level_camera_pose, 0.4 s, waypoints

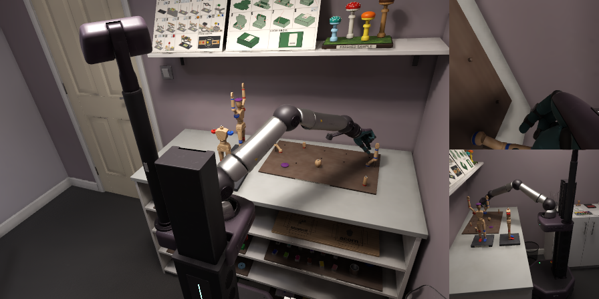R 607 760 1200, 51 82 -26, 49 -3 87, 12, tips 15 28 124, 15 66 125, 6 43 74, -10 41 65, -21 39 59. Base. Camera 859, -5 50 87, 99 10 0
R652690550551582474549497587012t500500500i500500500m500500500r500500500l500500500 B500500500

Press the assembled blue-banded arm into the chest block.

R653704549563571467546500589014t500499500i500501500r500499501
